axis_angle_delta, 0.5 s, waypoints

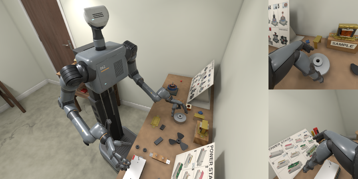R 463 -240 211, 77 50 -39, 61 -76 22, 96, tips 17 -13 122, 29 106 123, 6 107 125, -18 107 121. L 485 299 55, 42 -28 -86, -56 -83 0, 96, tips 17 13 122, 29 -105 124, 6 -107 124, -13 -40 67. Base. Camera 746 -434 897, -56 55 -62, 74 67 -7

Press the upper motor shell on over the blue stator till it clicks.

right position: 0.0 0.0 0.0; rotation: 0.01 -0.77 -0.64 0.1; index: 0.0 0.0 0.0; ring: 0.0 0.0 0.0
left position: 1.1 -0.9 -2.6; rotation: -0.05 0.27 0.96 0.7; thumb: 0.0 0.0 0.0; index: 0.0 -0.1 0.0; middle: 0.0 0.0 0.1; ring: 0.0 0.0 0.0
base: 0.0 0.0 0.0
